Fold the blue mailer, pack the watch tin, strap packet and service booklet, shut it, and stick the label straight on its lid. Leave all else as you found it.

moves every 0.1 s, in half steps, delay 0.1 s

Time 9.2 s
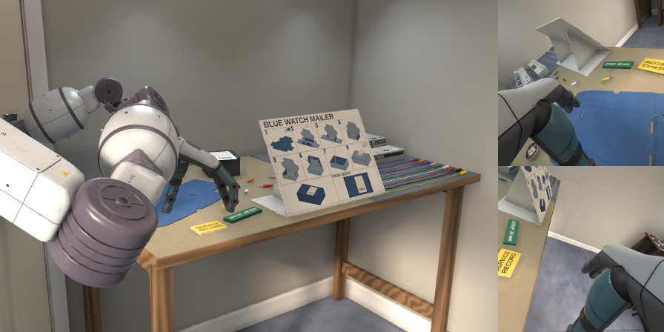C515 R472605538500600500597500522119t521486652i530630654m506630655e452573418 L425609650500600500403500477119t521513652i530370654m506370654e299596613

hold
Li499500500m500502500
Li497500500m500524498
Li494500500m500554482
Li493500499m502566454
Lm503547449
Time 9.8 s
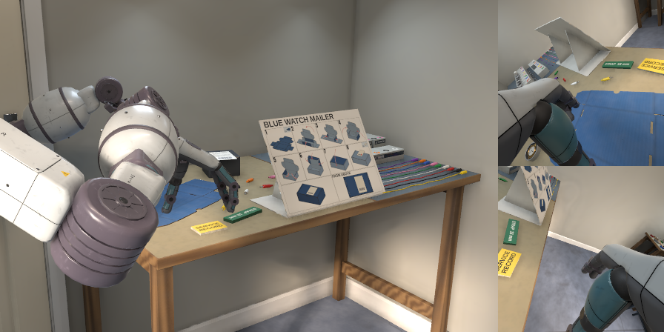C515 R472605538500600500597500522119t521486652i530630654m506630655e452573418 L425609650500600500403500477095t521514652i524372653m506425634e299596613

Lm502520464
hold
Lm500502492
Lm500501494
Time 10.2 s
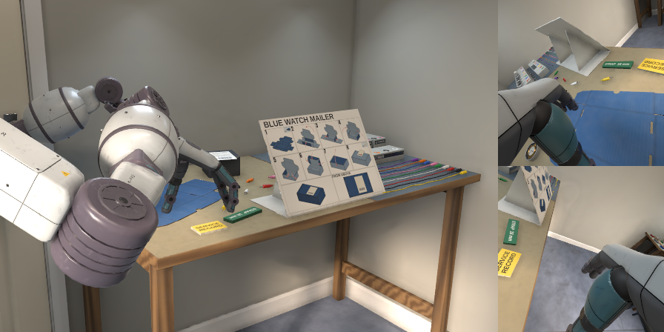C515 R472605538500600500597500522119t521486652i530630654m506630655e452573418 L425609650500600500403500477083t521514652i522374654m508446596e299596613

Ri499500500m500498500
Ri497500500m500476498
Ri494500500m501446482
Ri493500499m502434454
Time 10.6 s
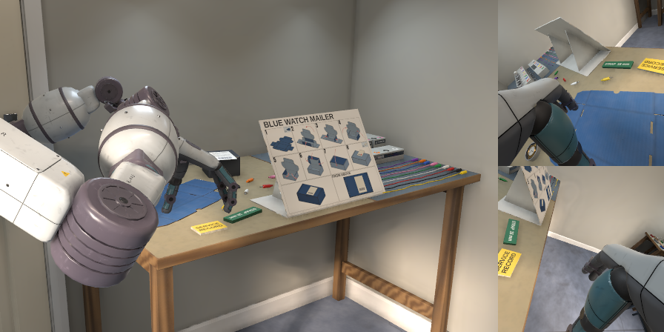C515 R472605538500600500597500522102t521486652i525629653m506588644e452573418 L425609650500600500403500477083t521514652i522374654m508446593e299596613

Rm502452449
Rm502480464
Rm501495485
Rm500498492
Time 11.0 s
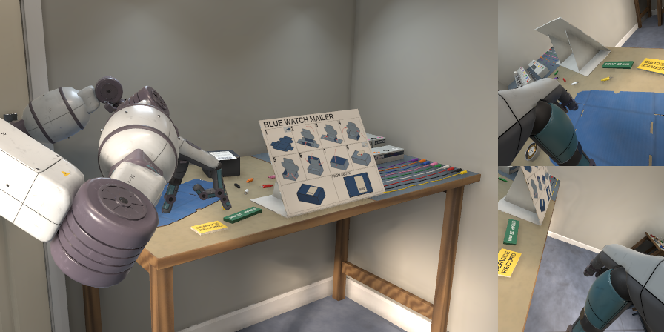C515 R472605538500600500597500522083t521486652i522626654m508555599e452573418 L425609650500600500403500477083t521514652i522374654m508446593e299596613

Ri499499500m500499494 Li499501500
R504500494500498500500t500503501i499496500m500500496 L508498474500494500500t500497501i499504501
R511498486500494500500t500507501i500493500 L521496438500484500500t500493501i500507500
R517496479500492500500t500510501i500493499 L528494411500478500500t500490501i500507499
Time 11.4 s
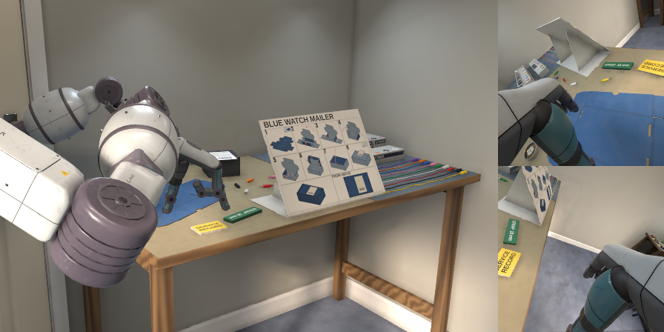C515 R474604537500600500597500525074t522491653i521617656m508554593e452572417 L427609642501600500405501470074t522509653i521382656m508446593e300598611

R518496477500492500500t500511501i500493499 L532492403500478500500t500489501i500508499
R516498478500494500500t500510500i500493499 L532492403501478502500t500490500i500508499
R515498480500492500500t500510500i500492500 L531492407500478500500t500490500i500509500e548536466
R515498480500492500500t500511500i500490496 L529494408500478500500t500489500i500510496
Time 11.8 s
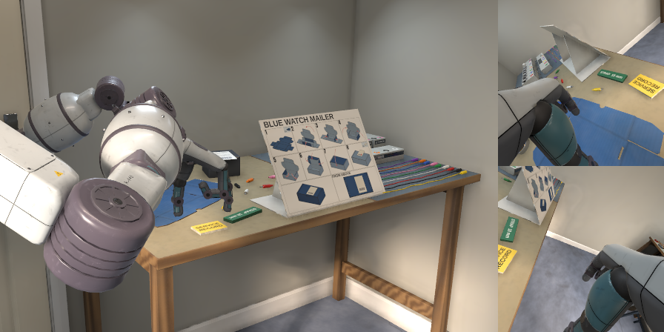C515 R477604532500600500596500530058t522503653i522609655m508554593e452570410 L433607624500600500410501456058t522497653i521392654m508446593e308605604

R517498479501492502500t500509498i501490490 L531494406500478500500t500491499i501510490
R519496479501494502500t500510492i502490485 L531492406501476502500t500490493i502510485
R517496479500492500500t502510486i503491485 L531492407499476503500t502490486i503509485
R512498484t502510482i501496492 L522496431498484501500t502490483i501503492
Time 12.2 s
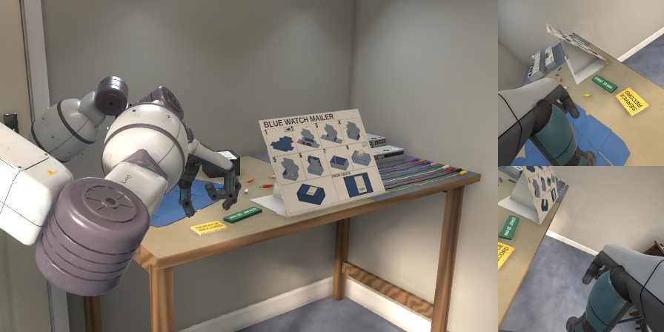C515 R481603528500600500594500535036t522517646i524594639m508554593e452568404 L440606604500600500420500440036t522483647i524407639m508446593e321612595

Rt501505490i501497496 L510498469500494500500t501495489i501503496
Rt500505494 Lt500495493
Rt500502500m500500499 Lt500498500i500501500m500500499
Rt501505498i501496498m500500497 Lt501495499i501504499m500500497
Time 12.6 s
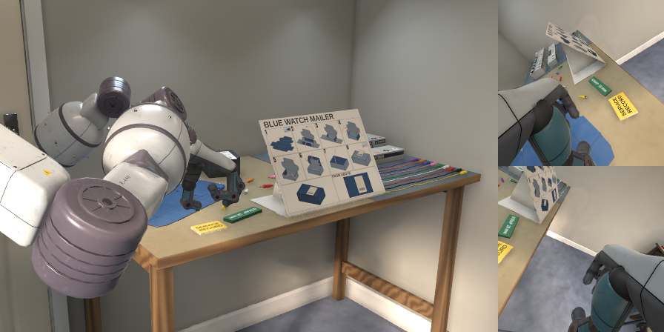C515 R481603527500600500593500536028t524524635i525591635m508554593e451568403 L441606600500600500422500438028t524476635i525409635m508446593e324613593

Rt501501499i500499500m501500500 Lt500499498i500501500m501500500
Rt500501500i500498500m500500501 L501500497t500500499i500502499
R501502497t500504498i500497499m500500498 Lt500501499i500498500m500500502
Rt500500499i500501500m500500501e502494495 L500502500
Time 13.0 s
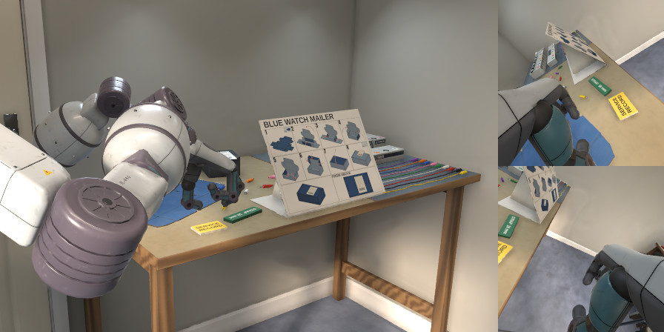C515 R481603527500600500593500536024t524527634i525588634m509554592e451568403 L441606600500600500421500438026t524475634i525411635m509446593e324613593

Rt500499499m500500501
hold
hold
E497499
E482496
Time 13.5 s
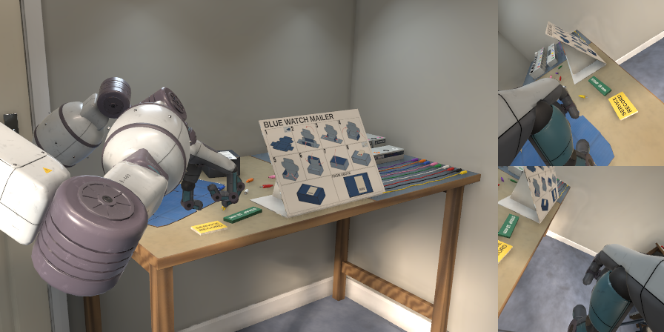C515 R481603527500600500593500536026t524526633i525590635m509554593e452567403 L441606600500600500421500438027t524475634i525409635m508446593e324613593

E453491
E419484
E388478
E367474
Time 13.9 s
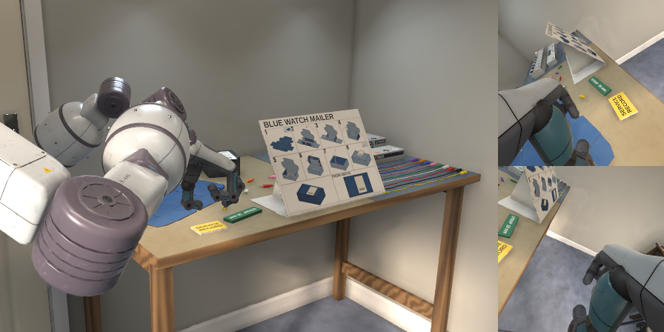C515 R481603527500600500593500536026t524526633i525590635m509554593e452567403 L441606600500600500421500438027t524475634i525409635m508446593e324613593

E358472
E362473
E380476
E409482
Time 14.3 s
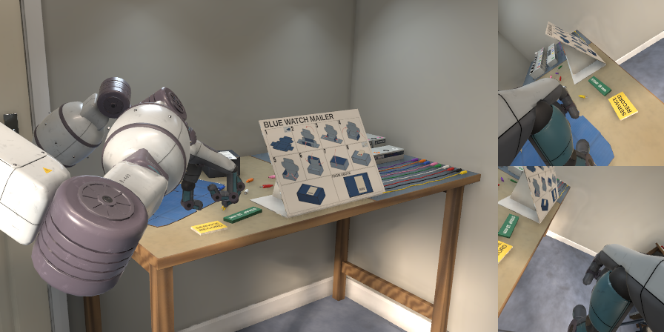C515 R481603527500600500593500536026t524526633i525590635m509554593e452567403 L441606600500600500421500438027t524475634i525409635m508446593e324613593

E445489
hold
hold
hold
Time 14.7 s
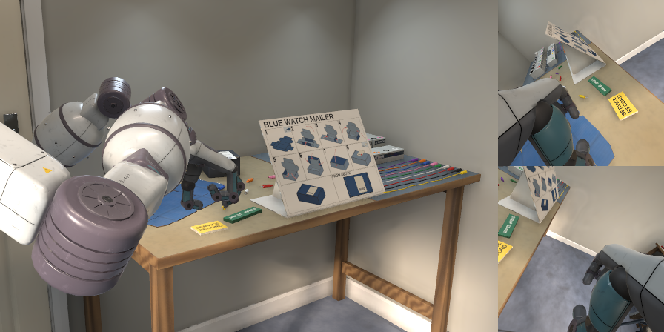C515 R481603527500600500593500536026t524526633i525590635m509554593e452567403 L441606600500600500421500438027t524475634i525409635m508446593e324613593

hold
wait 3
B501499504
B502497512
B503494521
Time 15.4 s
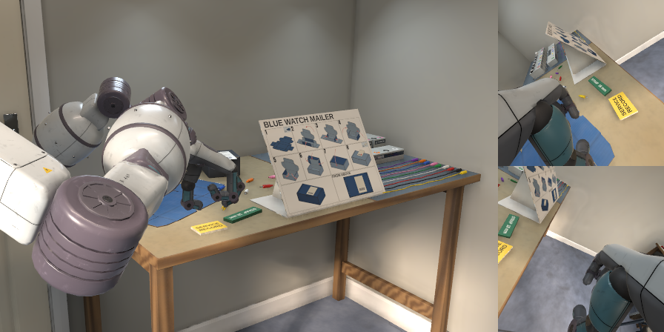C515 R481603529500600500593500537026t524526633i525590635m509554593e453567404 L440606601500600500422500437027t524475634i525409635m508446593e323613593

B504491529
B505489537
B507487544
B508485552
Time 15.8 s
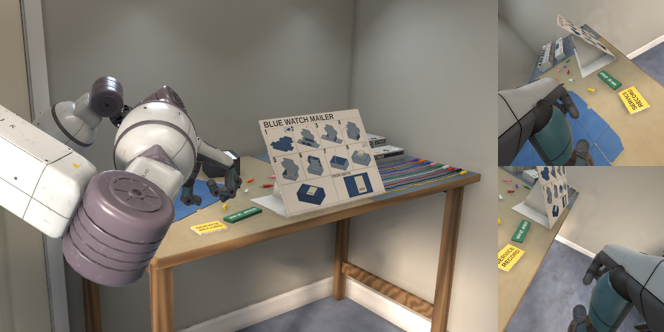C515 R478603540500600500588500547026t524526633i525590635m509554593e464567413 L430606608500600500429500429027t524475634i525409635m508446593e314613587

L502500500 B509483558
B510482564
B511480569
B512479574
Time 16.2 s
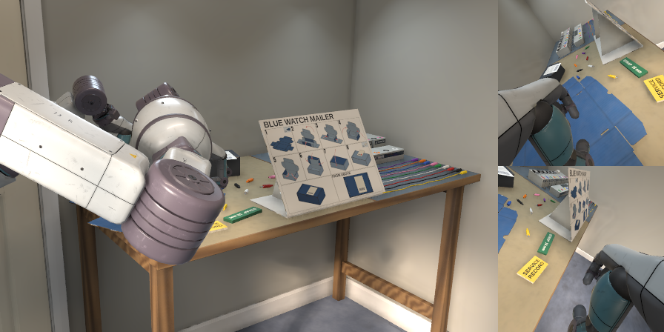C515 R472603558500600500580500560026t524526633i525590635m509554593e481567433 L414606616500600500442500419027t524475634i525409635m508446593e301613576

B513478577
B513477580
B513477582
B514477583
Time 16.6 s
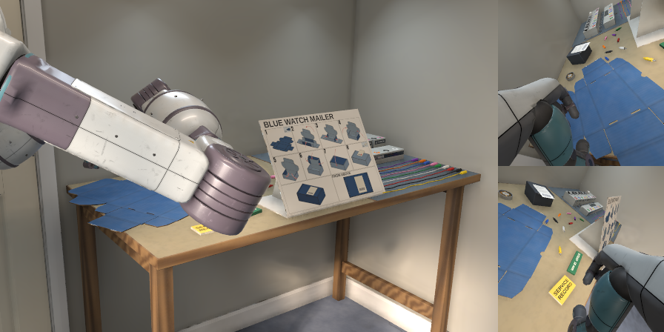C515 R457603583500600500561500579026t524526633i525590635m509554593e496567462 L384606624500600500465500406027t524475634i525409635m508446593e288613557

B514476583
B514476583
B513477581
B513478578
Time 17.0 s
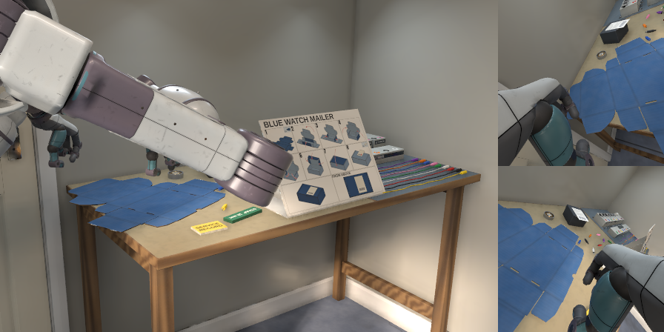C515 R439603601500600500542500591026t524526633i525590635m509554593e505567495 L360606625500600500487500401027t524475634i525409635m508446593e279613536

R498500501 B512479575
B511480571
B510481566
B510483560
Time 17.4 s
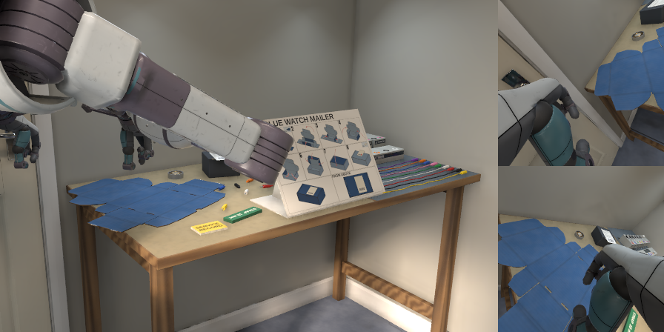C515 R415603615500600500519500598026t524526633i525590635m509554593e505567525 L332606619500600500511500401027t524475634i525409635m508446593e276613516

B509485553
B507487546
B506488539
B505491532
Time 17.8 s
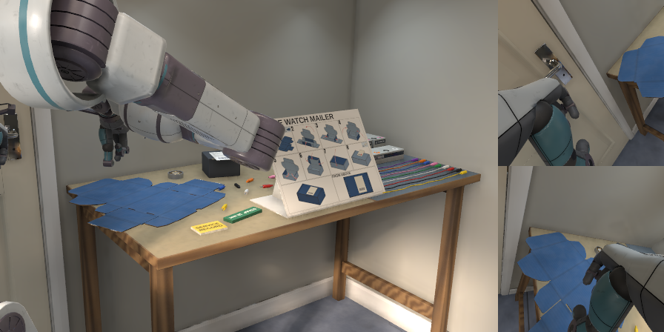C515 R401603620500600500506500600026t524526633i525590635m509554593e502567544 L318606614500600500524500403027t524475634i525409635m508446593e276613503

B503493523
B502496515
hold
hold
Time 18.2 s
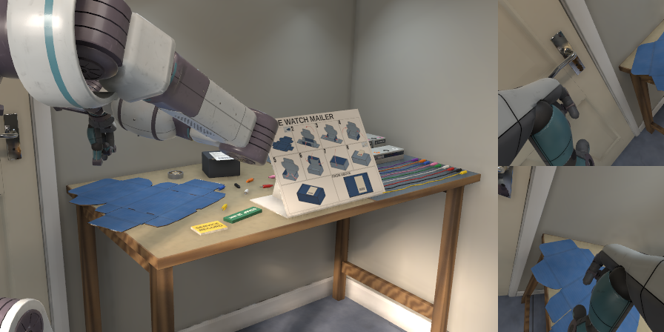C515 R394603622500600500499500600026t524526633i525590635m509554593e500567551 L312606610500600500530500405027t524475634i525409635m508446593e277613498

hold
hold
hold
R524508535496498499500 L546506508504522501500
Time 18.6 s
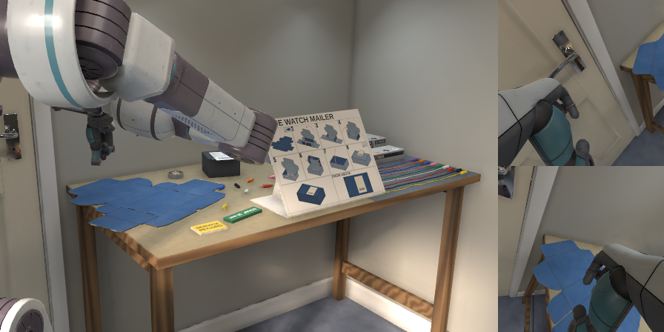C515 R394603622500600500500500600026t524526633i525590635m509554593e500567551 L312606610500600500530500405027t524475634i525409635m508446593e277613498

R545514571492496500500 L590510517511542501500
R557516586490496501500 L608512522513550501500
R557516586490496501500e509476510 L608514522512550499500
R555516584492498500500e504474513 L607514520512552499500
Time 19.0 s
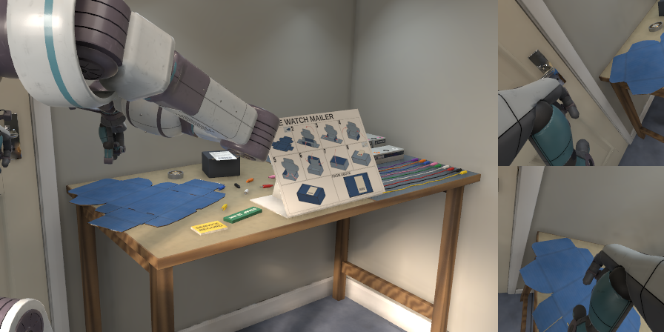C515 R404606636501600494497507600026t524526633i525590635m509554593e502563552 L330608614499600507501507400027t524475634i525409635m508446593e277613501

R554514583492498500500 L607512518514552498500
R554514583492496500500 L605512521513552496500
R554518583492496500500 L607514520512552497500
R554518583492496500500 L608514522512552499500
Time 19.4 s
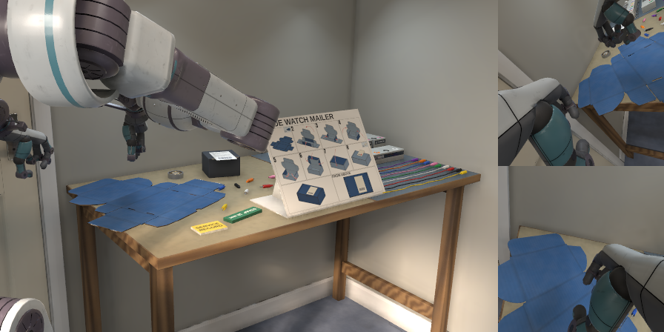C515 R417610655501599485494515599026t524526633i525590635m509554593e499559556 L356611619503599516460516410027t524475634i525409635m508446593e278612508

R554518583492496500500e476480527 L607514520514552498500
R554520583492496500500e469478531 L603516519513552496500
R552524581494496500500e462482534 L599522520512550497500
R549534578496498499500 L597532521508534498500
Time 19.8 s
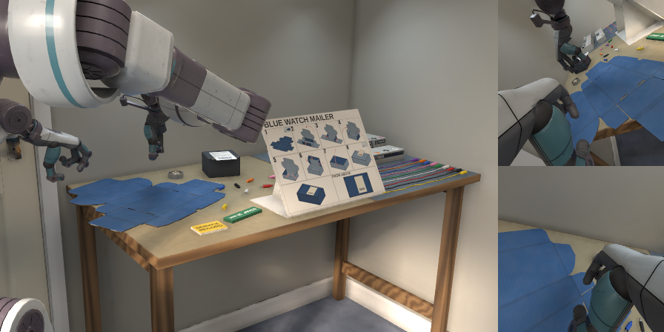C515 R428614673502597478491522597026t524526633i525590635m509554593e492555563 L378614624510597522430522433027t524475634i525409635m508446593e281610520

R548544574 L597542519503516497500
R546552570 L597552519
R542554561 L586554518
R525536537 L555536510
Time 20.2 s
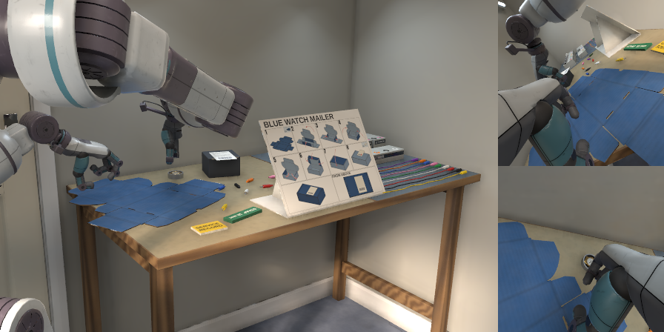C515 R437623686501597476491524597026t524526633i525590635m509554593e481555569 L396624628512597522425523438027t524475634i525409635m508446593e295614525

R508512512
hold
hold
hold
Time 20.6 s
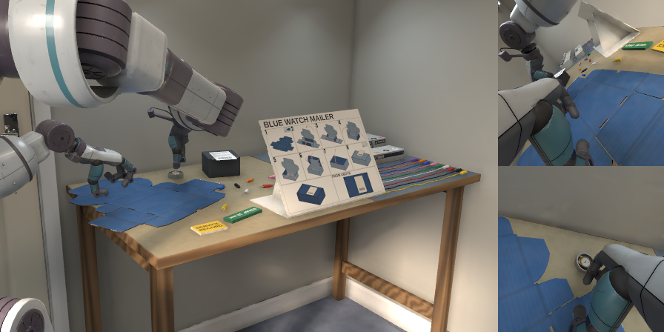C515 R439626689502597477491523597026t524526633i525590635m509554593e479555569 L400626629513597523425524438027t524475634i525409635m508446593e297614525

hold
R501502502
R499502502
L500500500
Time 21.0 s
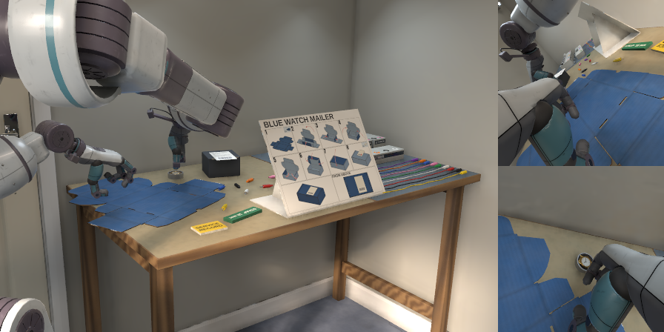C515 R440627689502597477491523597026t524526633i525590635m509554593e479555569 L400627629513597523425524438027t524475634i525409635m508446593e297614525

hold
hold
hold
R501528512
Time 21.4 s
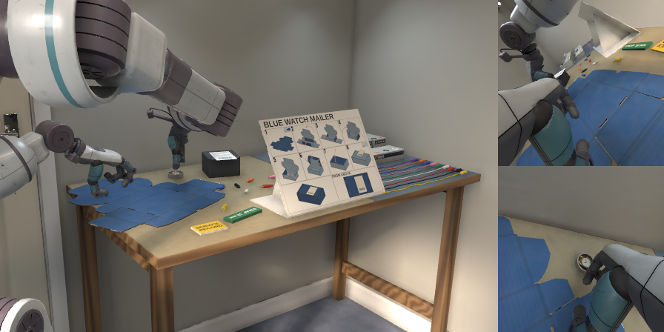C515 R439627690502597477491523597026t524526633i525590635m509554593e479555569 L400627629513597523425524438027t524475634i525409635m508446593e297614525

R502556522
R500560516 L498502501
R500544508
R501532502
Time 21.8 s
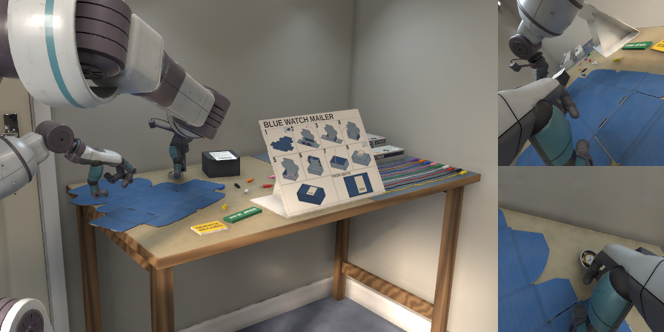C515 R439637693502597477491523597026t524526633i525590635m509554593e470557572 L400627629513597523425524438027t524475634i525409635m508446593e297614525

R501526498
R499514498
hold
Ri499501501
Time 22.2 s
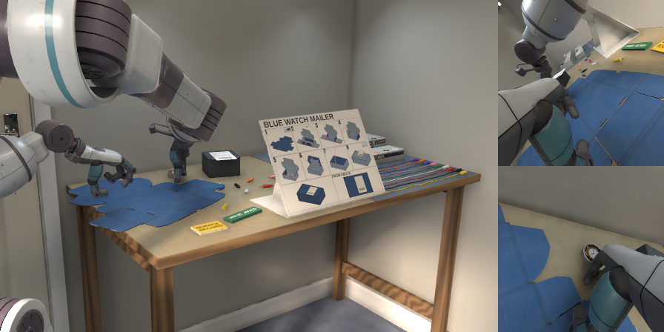C515 R440640693502598478491522597025t524526633i525589634m509554593e469558571 L400627628513597523425524438027t524475634i525409635m508446593e297614525

Ri499502502
R499508496 L501500502500498500500
R495506489i499503502 L502504501496486501500
R490504480e526504489 L504508501490476501500
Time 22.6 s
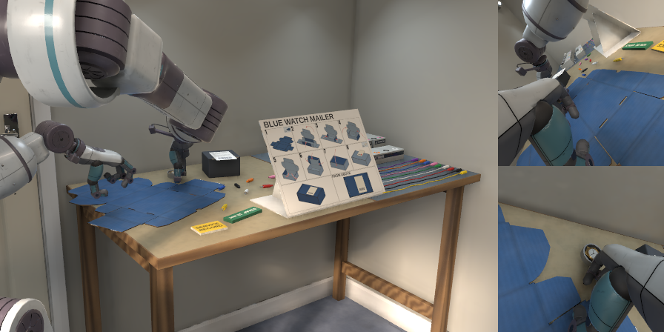C515 R439640692502598479491522597026t524526633i525590635m509554593e471559571 L400627629512597522428523435027t524475634i525409635m508446593e298615524

R488506470e533508485 L506508500488470501500
R488506466e534512482 L505506503488468503500
R486506464e530512481 L505506503489468505500
R486506464i500500501e526512482 L504508501489470505500
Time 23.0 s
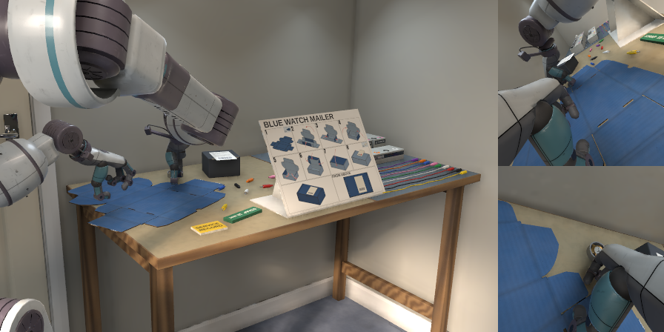C515 R436639686502598479491521597027t524526633i524592635m509554593e478561567 L401629628506599515444516418027t524475634i525409635m508446593e310620521

R486506464i500499501e524512481 L504508501490470503500e539504499
R486508464e522510483 L506510500488468503500e520496513
R486508464 L504508501488468503500e511490526
R487508468i500499501 L506508500488470503500e509490531
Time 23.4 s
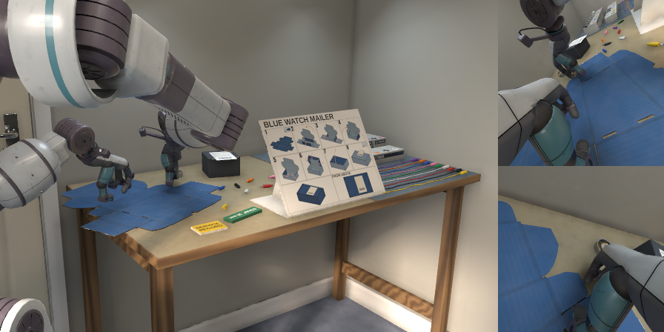C515 R434639679502598479491521597026t524526633i524592635m509554593e484563563 L402631628502600507465507407027t524475634i525409635m508446593e315619523

R492508477i500499501 L506510500488470503500e507490531
L504512501490472503500e508490529
Ri500499500 L502530501494482502500e503496512
L501552502e498502492
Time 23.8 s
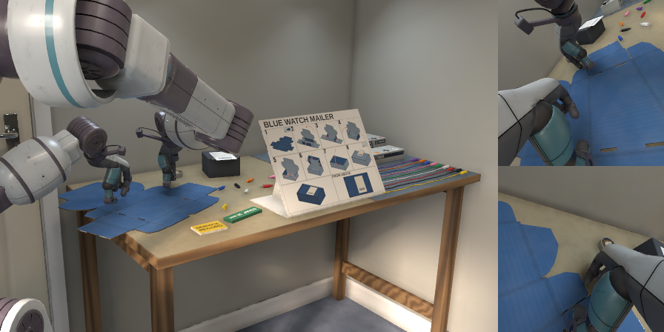C515 R433639677502598479491521597026t524526633i525591636m509554593e486564562 L403635628500600500483501401027t524475634i525409635m508446593e316618528

Ri500499500 L498556501
R499506496 L500540500
L501528498
Ri500498500
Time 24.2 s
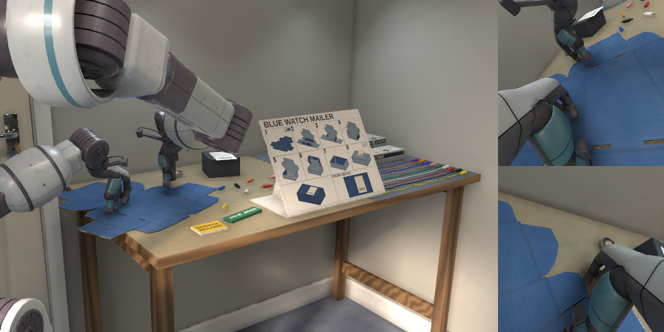C515 R433639676502598478491522597027t524526633i524593636m509554593e485563562 L402641628501600501484501401026t524474632i525409633m508446593e316618526

Lt500500501i499499502
Ri500496500 Lt501498500i500501501m500500498
Lt500496500i500503501m500501496
R498508499 L500526500
R496508495i501496500 Lm500500496
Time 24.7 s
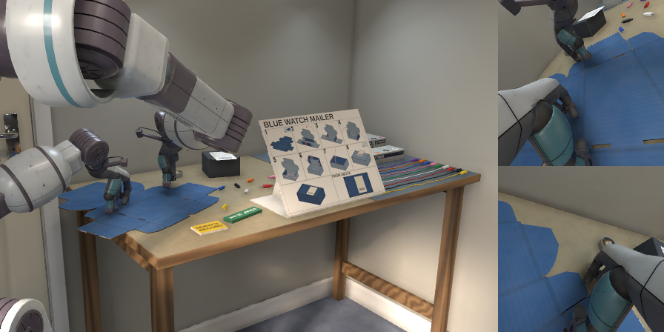C515 R433639676502598479491522597027t524526633i524592635m509554593e485564562 L402641628501600501484501401024t524473631i525409633m508446591e316618526

R496506495 Lt500498501m500500496
R497504497i501495500 Li500502502m500500496
R497498497i501494499 Lm500500496
R497494497i501493499 Lt501499501i500501502m500500496
